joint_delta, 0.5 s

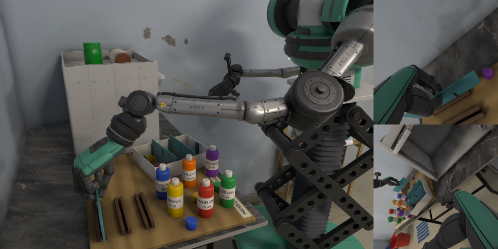R joints -34 17 19 127 90 -61 22, 305 -161 834, -4 98 -20, 93 -3 -37, 96, tips 15 -12 123, 21 106 124, 4 106 125, -13 107 122, -28 104 102. L joints 51 32 -32 62 26 -59 29, 676 352 784, 0 0 -100, -96 -28 0, 0, tips 15 -40 123, 25 -52 125, 6 -53 125, -9 -41 57, -21 -41 52. Torso joints 236. Base. Camera 528 879 1146, -8 -93 -37, -100 8 1

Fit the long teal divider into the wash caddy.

R500500501501500500500500t500500500 L470566497679587434430500t506463478i494519491m499519488r499499499l500500499 B500500500
